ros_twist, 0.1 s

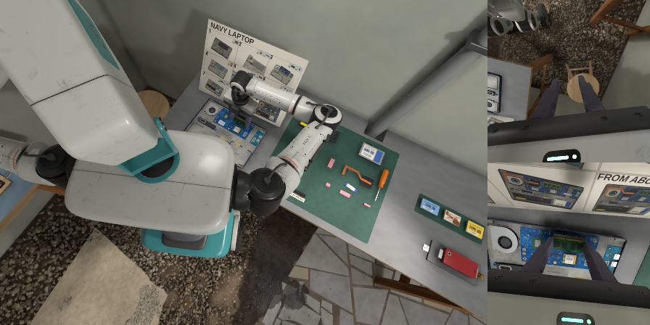R 433 -140 26, 0 0 -100, -42 -91 0, 66. L 340 401 216, 0 0 -100, -1 100 0, 42. Base. Camera -73 -191 940, 33 1 -95, 12 -99 3

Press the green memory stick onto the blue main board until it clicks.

right_twist: {linear: {x: 0.000, y: 0.000, z: 0.000}, angular: {x: 0.00, y: 0.00, z: 0.00}}
right_gripper: {position: 0.058}
left_twist: {linear: {x: 0.000, y: 0.000, z: 0.000}, angular: {x: 0.00, y: 0.00, z: 0.00}}
left_gripper: {position: 0.042}
cmd_vel: {linear: {x: 0.000, y: 0.000}, angular: {z: 0.00}}
